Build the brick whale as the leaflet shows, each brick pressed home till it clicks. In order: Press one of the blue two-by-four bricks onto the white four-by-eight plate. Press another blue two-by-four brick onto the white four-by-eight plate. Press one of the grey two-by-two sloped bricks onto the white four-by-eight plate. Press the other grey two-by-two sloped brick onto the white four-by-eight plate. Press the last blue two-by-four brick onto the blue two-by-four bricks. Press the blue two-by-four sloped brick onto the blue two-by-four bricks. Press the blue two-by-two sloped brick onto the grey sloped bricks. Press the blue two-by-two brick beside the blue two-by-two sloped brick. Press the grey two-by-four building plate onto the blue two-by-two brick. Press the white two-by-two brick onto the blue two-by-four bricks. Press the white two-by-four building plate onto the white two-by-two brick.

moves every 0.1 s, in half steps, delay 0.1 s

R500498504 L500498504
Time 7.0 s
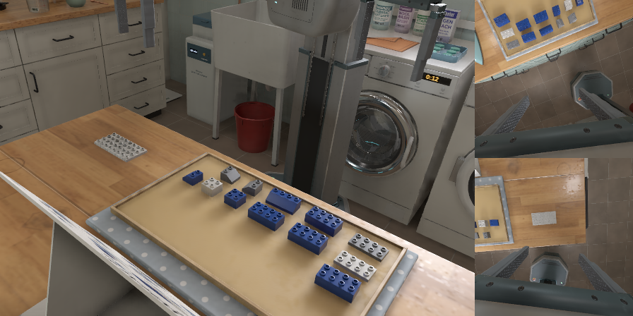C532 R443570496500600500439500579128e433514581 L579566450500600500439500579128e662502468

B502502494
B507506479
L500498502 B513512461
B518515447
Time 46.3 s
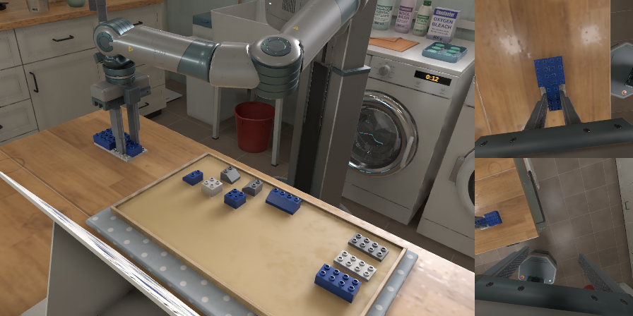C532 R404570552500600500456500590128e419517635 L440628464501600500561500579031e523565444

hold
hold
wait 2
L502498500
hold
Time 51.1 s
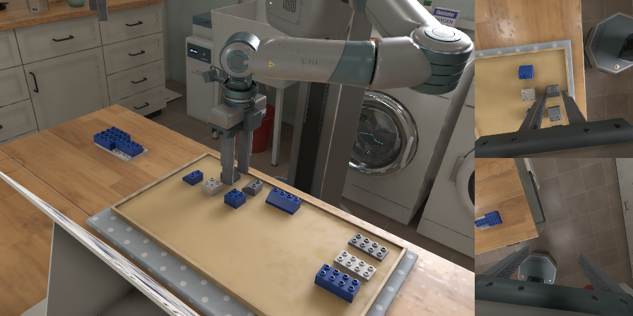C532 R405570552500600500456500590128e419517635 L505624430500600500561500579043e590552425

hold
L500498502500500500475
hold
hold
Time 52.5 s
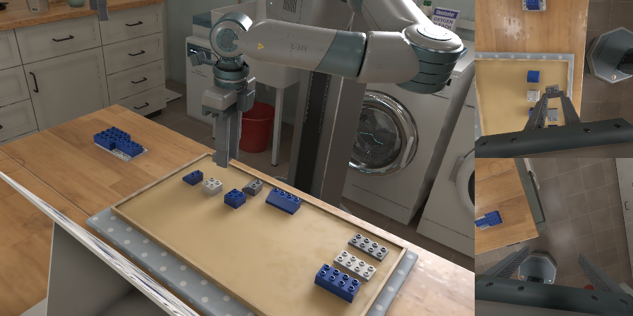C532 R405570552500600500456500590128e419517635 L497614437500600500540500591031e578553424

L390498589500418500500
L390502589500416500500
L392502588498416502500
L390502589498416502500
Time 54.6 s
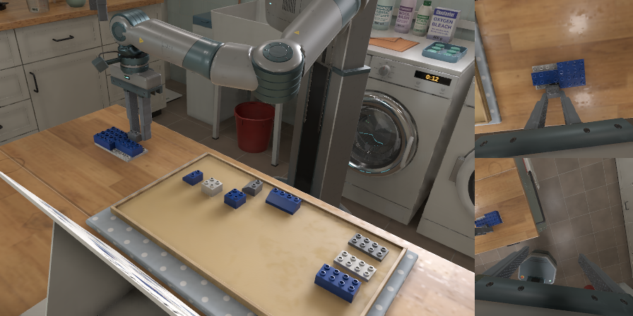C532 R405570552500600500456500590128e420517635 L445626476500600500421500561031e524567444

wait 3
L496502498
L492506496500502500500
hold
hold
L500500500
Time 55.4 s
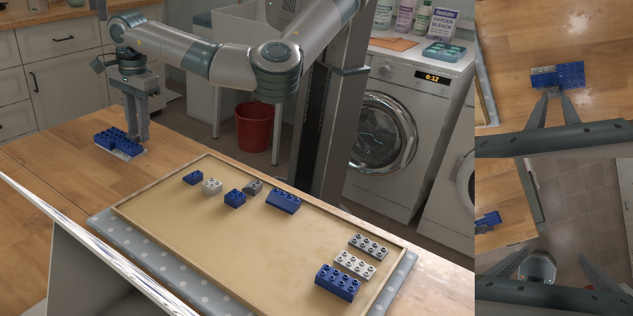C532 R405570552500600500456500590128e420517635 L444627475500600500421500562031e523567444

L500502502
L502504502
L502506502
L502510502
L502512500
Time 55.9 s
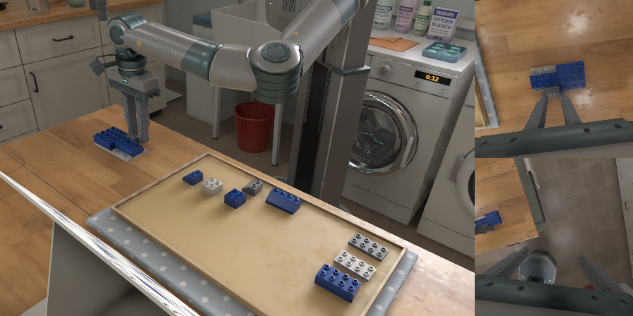C532 R405570552500600500456500590128e420517635 L444627475500600500421500562031e523568445

L502516500
L502518500
L500518500
L500510502
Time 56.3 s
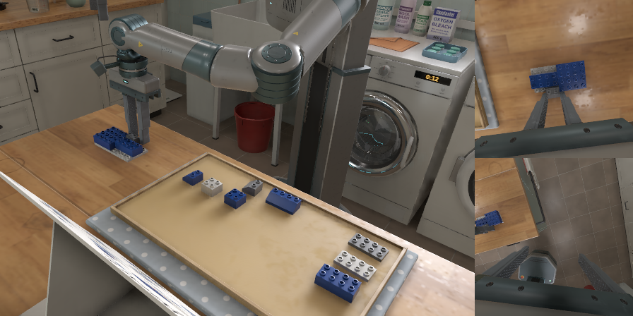C532 R405570552500600500456500590128e420517635 L444629475500600499421500562031e524569445

L500502502
L502498502
L502496502
hold
hold
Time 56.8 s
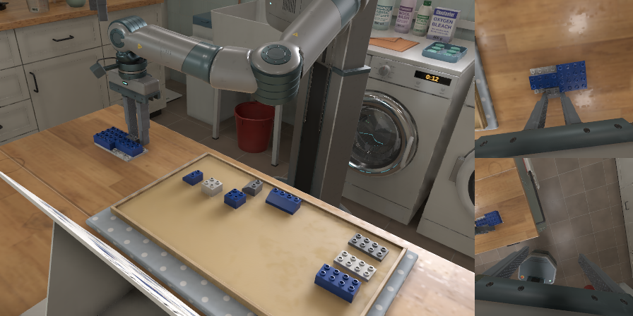C532 R404570552500600500456500590128e420517635 L444629475500600500421500562031e524569445

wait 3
L502496500
hold
hold
L502498500500500500510
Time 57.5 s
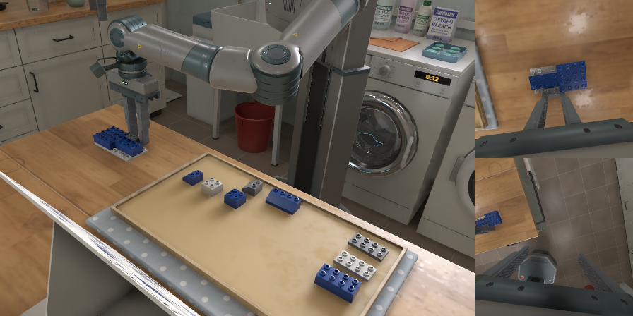C532 R405570552500600500456500590128e419517635 L444629475500600500421500562031e524569445

hold
hold
hold
L502490502
L502478502
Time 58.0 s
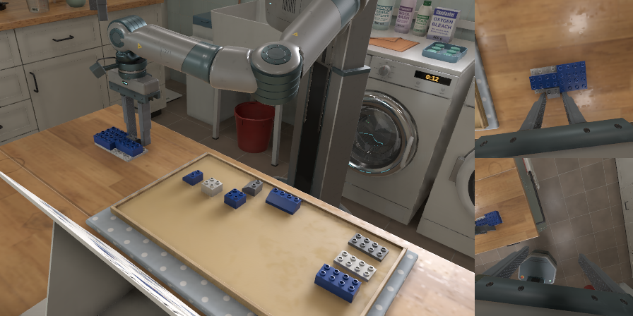C532 R405570552500600500456500590128e420517635 L444629475500600500421500562041e524569445

L500460498
L496446492
L489448486
L483466481
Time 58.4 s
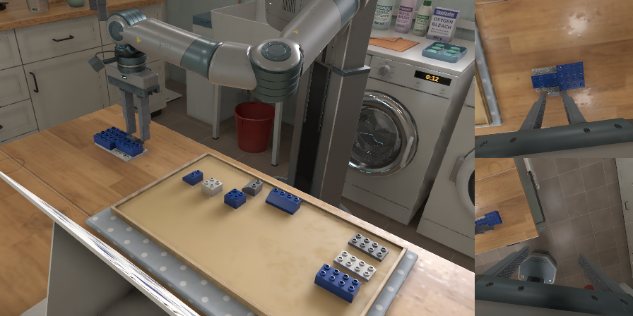C532 R405570552500600500456500590128e420517635 L444623474500600500421500562041e523565444

L483484481
L489496486
hold
hold
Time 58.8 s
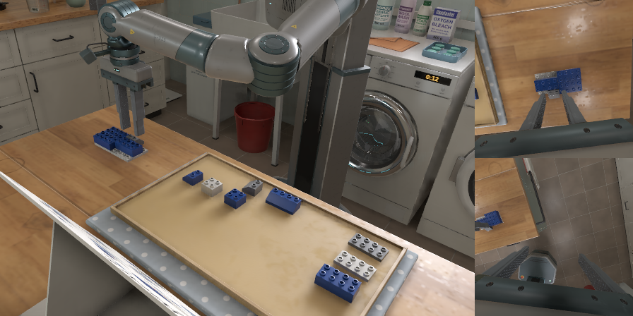C532 R404570552500600500456500590128e420517635 L441620471501600500421500562041e521564444

L502498500498500502460
hold
L502498502500500500500
L502498502
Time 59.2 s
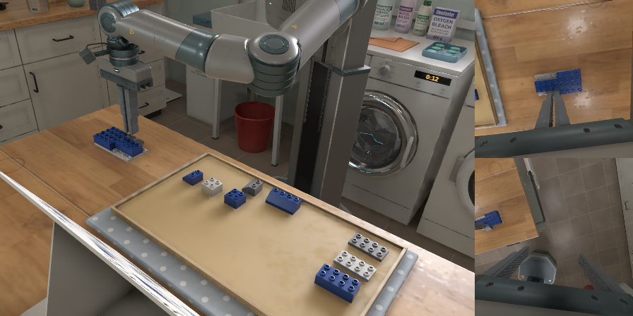C532 R405570552500600500456500590128e420517635 L441620471500600499421500562000e522564444

hold
hold
L502504502
L502512502
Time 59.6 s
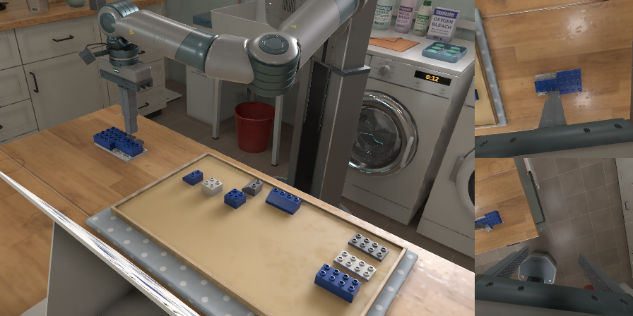C532 R405570552500600500456500590128e420517635 L441620471500600500421500562000e521564444

L502516502
L502514500
L502516500
L502518500
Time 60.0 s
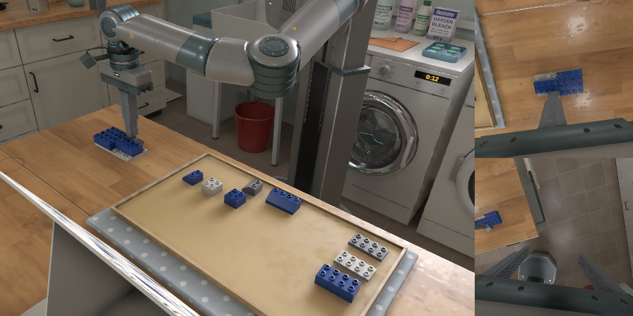C532 R405570552500600500456500590128e420517635 L441623471501600500421500562000e522565445

L502518502
L502518502
L504518504e496504504
L504516504e498502502
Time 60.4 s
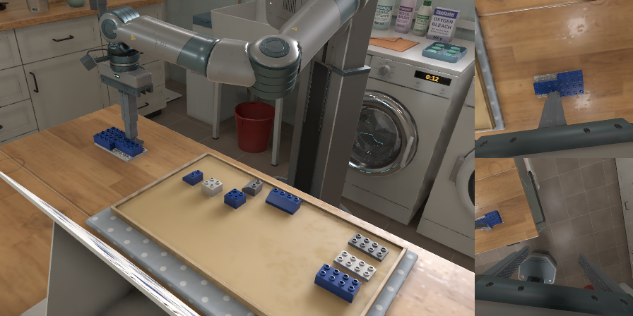C532 R405570552500600500456500590128e419517635 L441623471500600499421500562000e522565445

L504506504
L504496504
L504492504
hold
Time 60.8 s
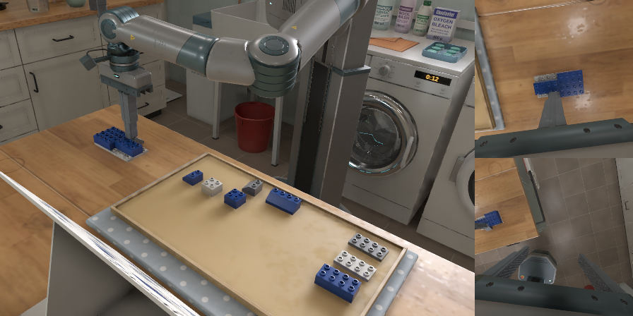C532 R404570552500600500456500590128e420517635 L441623471500600500421500562000e522565445

hold
hold
hold
hold
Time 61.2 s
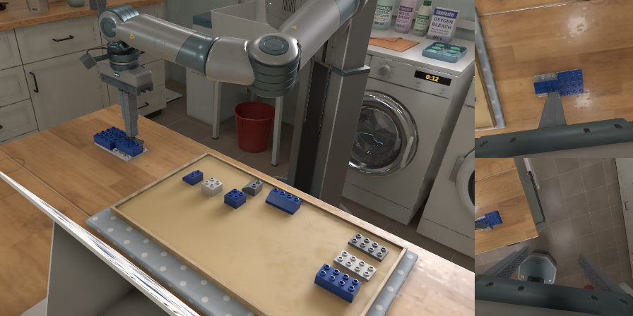C532 R405570552500600500456500590128e420517635 L441622471500600500421500562000e522564444

hold
hold
L502500502
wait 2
L502480502500504500500
L506460498500510500500
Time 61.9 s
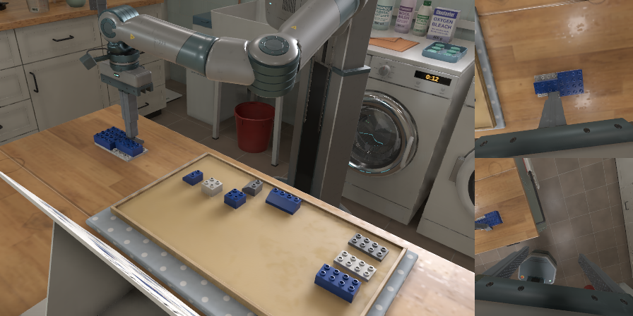C532 R405570552500600500456500590128e420517635 L441622471501600500421500562000e522564444

L521442487500522502500
L541440474500532500540
L560452462500542500540
L572466453500544500539
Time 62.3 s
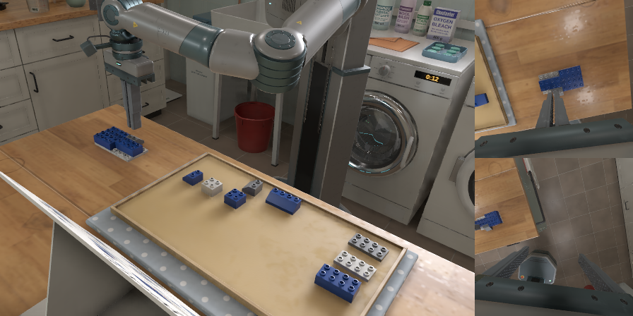C532 R405570552500600500456500590128e420517635 L446614468500600500432500573036e526560440

L578482449500546500500
L580490449500546498500
L582494449500546498500
L582496449500546498500
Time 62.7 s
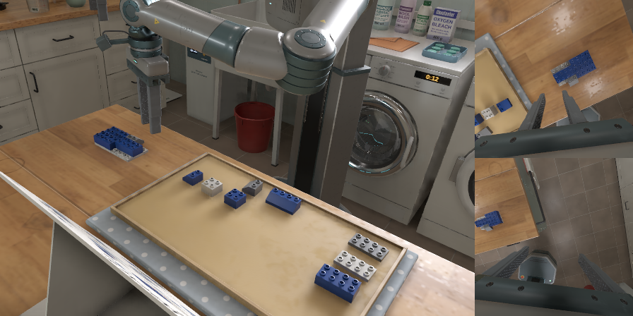C532 R405570552500600500456500590128e420517635 L458611460500600500453500588044e539558433

L580496447500546500500e581482467
L580494449500546500500
L580494449500546498500
L582494449500546498500
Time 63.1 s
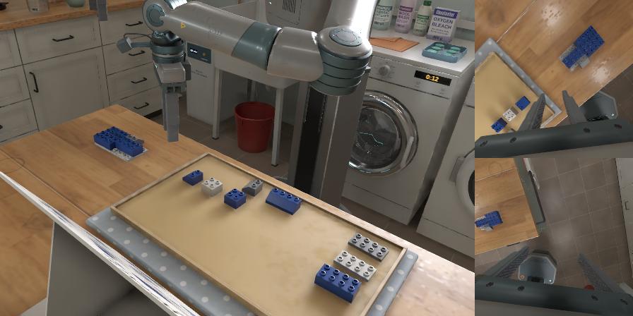C532 R405570552500600500456500590128e419516635 L471611451500600500477500597044e553555428

L580496449500546498500
L580496449500546500500
L580496449500546500500
L580494449500546500500
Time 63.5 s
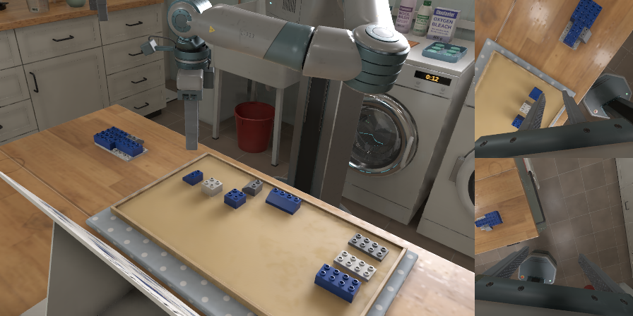C532 R405570552500600500456500590128e419517635 L484611442500600500503500600044e568552425

L580494449500546500500
L580494449500546498500
L580496449500546498500
L578498449500546500500
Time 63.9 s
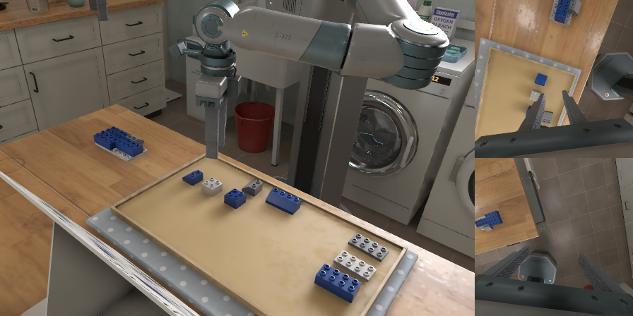C532 R405570552500600500456500590128e419517635 L497610434500600500529500596044e582549424

L578506449500544500500
L574516453500544500500
L557532466500534500500
L535540481498524500500
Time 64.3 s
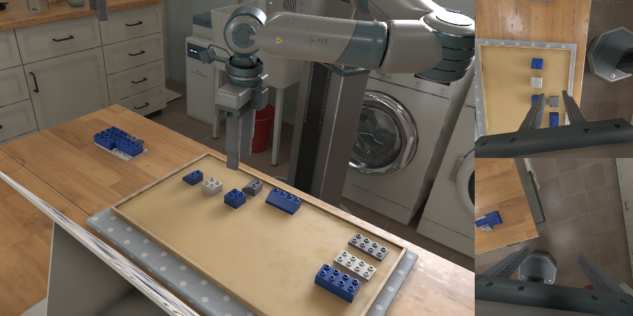C532 R405570552500600500456500590128e419517635 L509613426500600500551500586044e595545424

L516534493498514500500
hold
hold
L502498502500500500500
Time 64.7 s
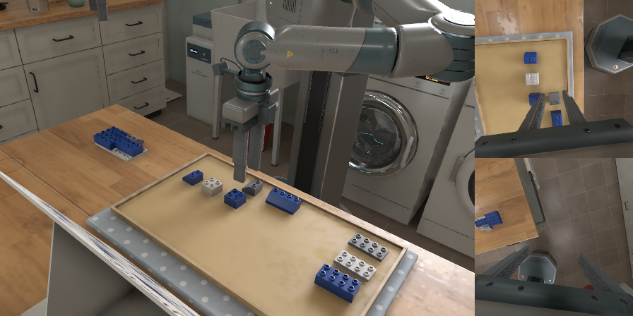C532 R405570552500600500456500590128e419517635 L511617424500600500557500582044e596546425

hold
hold
L500506502
L500516502
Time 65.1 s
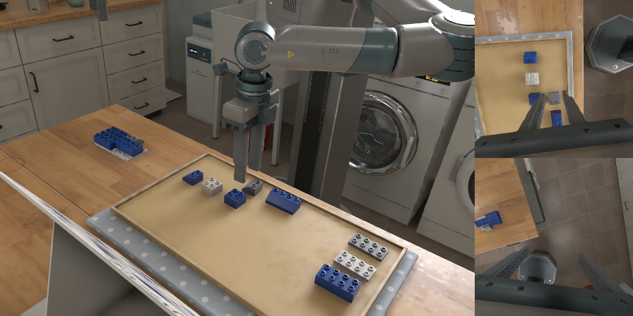C532 R405570552500600500456500590128e419517635 L511617424500600500556500583044e597546425

L500530502
L500538502
L500536502
L500530504
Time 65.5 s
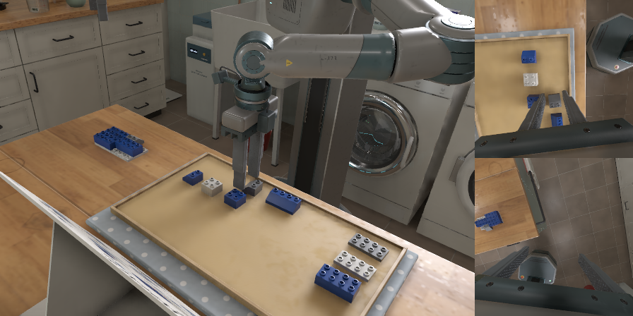C532 R405570552500600500456500590128e419517635 L511623424500600500556500583044e596548425

L502516502
hold
L502500502
L502498502500498500474
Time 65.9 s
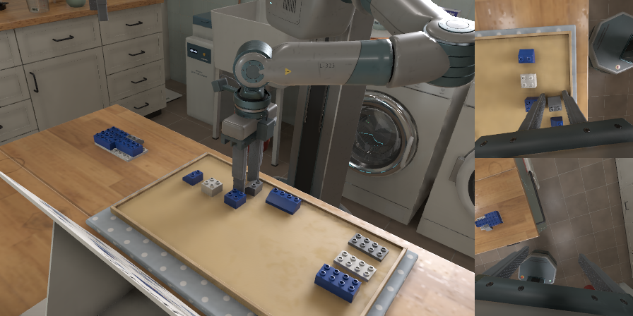C532 R405570552500600500456500590128e419517635 L511625424500600500556500583044e596548425

hold
L500498504
hold
hold
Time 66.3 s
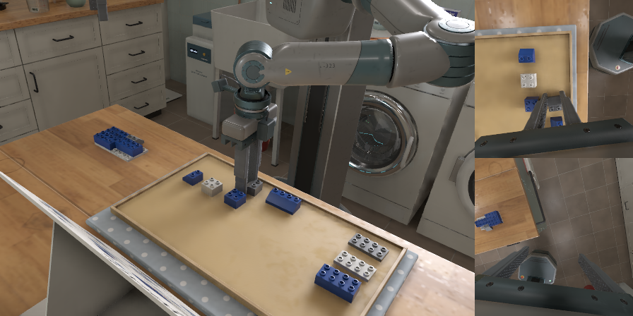C532 R405570552500600500456500590128e419517635 L511625424500600500556500583031e596548425

hold
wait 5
L500476504
L494454506500498500500
L469432515500484500500e464490493
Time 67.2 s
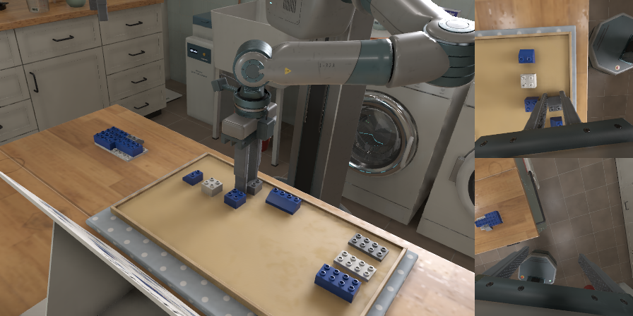C532 R405570552500600500456500590128e419517635 L511623425500600500556500583031e596548425

L439428526500464500500
L406446540500448498500
L384468549498436498500
L372488553498432500500
